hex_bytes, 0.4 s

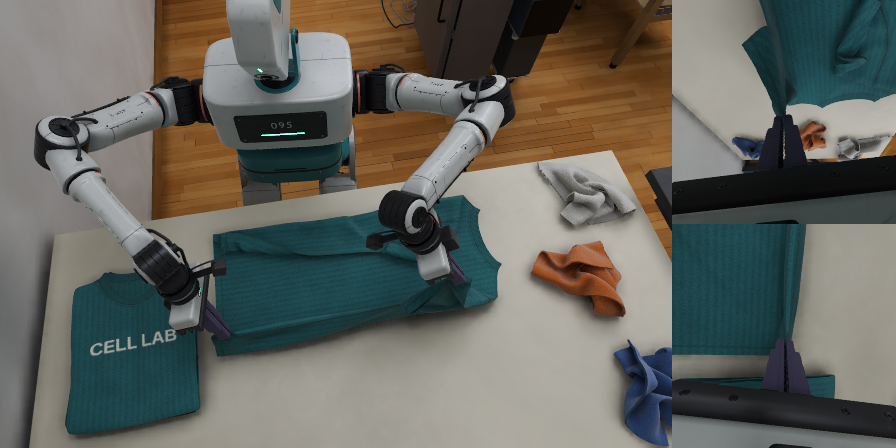R -257 988 255, 24 95 -22, 9 -25 -97, 2. L 224 877 335, 50 86 -9, -7 15 99, 4. Base. Camera 1871, -2 89 46, 100 2 0

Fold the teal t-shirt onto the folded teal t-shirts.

7EF7078126A17CC73BFFF852A1E8518E789467DF48800800800
